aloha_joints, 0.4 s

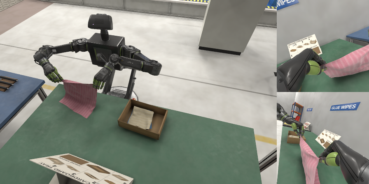R joints 85 59 -61 102 115 -47 -1, 501 -129 199, 9 59 -80, 64 58 51, 0, tips 14 41 126, 20 51 126, 3 48 126, -12 46 122, -27 49 110. L joints 99 57 -72 126 60 -69 77, 488 127 187, 35 -36 -87, -93 2 -38, 0, tips 14 -41 125, 22 -50 126, 4 -48 126, -12 -47 122, -28 -48 109. Torso joints 242. Base. Camera 1189 666 1014, -65 -22 -73, -30 95 -2
[1.731, 0.987, -1.249, 2.199, 1.050, -1.202, 1.348, 0.00, 0.014, -0.041, 0.125, 0.022, -0.050, 0.126, 0.004, -0.048, 0.126, -0.012, -0.047, 0.122, -0.028, -0.048, 0.109, 1.485, 1.027, -1.066, 1.788, 2.008, -0.822, -0.019, 0.00, 0.014, 0.041, 0.126, 0.020, 0.051, 0.126, 0.003, 0.048, 0.126, -0.012, 0.046, 0.122, -0.027, 0.049, 0.110, 0.242, 0.000, 0.000, 0.000]

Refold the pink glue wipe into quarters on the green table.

[1.748, 1.040, -1.267, 2.340, 1.059, -1.251, 1.431, 0.00, 0.017, -0.062, 0.117, 0.020, -0.039, 0.122, 0.005, -0.042, 0.123, -0.012, -0.047, 0.122, -0.028, -0.048, 0.109, 1.488, 1.165, -1.122, 2.015, 1.941, -0.742, 0.102, 0.00, 0.017, 0.064, 0.118, 0.020, 0.038, 0.121, 0.004, 0.042, 0.123, -0.012, 0.047, 0.122, -0.027, 0.049, 0.110, 0.242, 0.000, 0.000, 0.000]
